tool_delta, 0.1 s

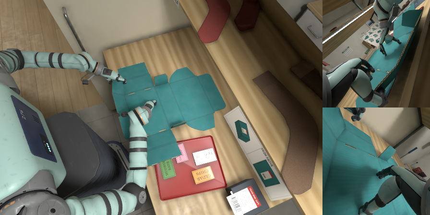R -44 899 366, 2 100 3, 44 -3 90, 81, tips 13 -10 103, 18 89 104, 3 90 105. L -195 860 500, 32 95 -5, -94 32 14, 30, tips 13 -10 91, 13 -69 91, 5 -37 62. Base. Camera 912, 2 92 40, 100 -2 0

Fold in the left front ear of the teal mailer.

R500500512503501500491t503504501i500500500m500500502 L503472490507503507499t499500500i500500499m500500500 B500500500
